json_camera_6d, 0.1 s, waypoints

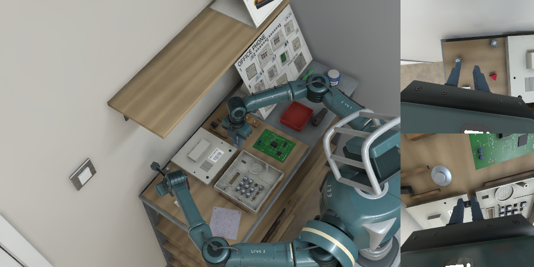R 148 33 1854, 8 62 78, 78 45 -43, 17. L -133 206 1780, -24 23 94, 81 -49 32, 29. Base. Camera 1639, -8 -56 -82
{"right": {"position": [0.148, 0.033, 1.854], "rotation": [0.618, -0.646, 0.448, 0.782, 0.448, -0.434], "gripper": 0.017}, "left": {"position": [-0.133, 0.206, 1.780], "rotation": [-0.534, -0.842, 0.071, 0.812, -0.488, 0.322], "gripper": 0.029}, "base": [0.000, 0.000, 0.000]}

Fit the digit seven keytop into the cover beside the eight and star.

{"right": {"position": [0.164, 0.066, 1.830], "rotation": [0.861, -0.477, 0.175, 0.456, 0.572, -0.682], "gripper": 0.012}, "left": {"position": [-0.165, 0.207, 1.782], "rotation": [-0.609, -0.793, -0.014, 0.745, -0.578, 0.331], "gripper": 0.029}, "base": [0.000, 0.000, 0.001]}
